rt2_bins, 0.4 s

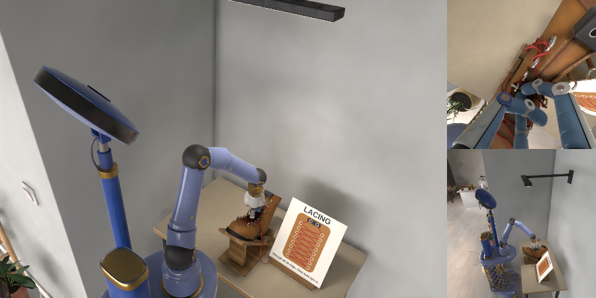R 503 -13 1010, 18 14 -97, 2 -99 -14, 14, tips 0 28 100, 9 3 134, -7 3 133. Base. Camera -517 -618 2174, 65 50 -57, 62 -79 2

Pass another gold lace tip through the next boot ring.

0 127 132 130 128 128 128 255 128 128 128 128 128 128 128 128 128 128 128 128
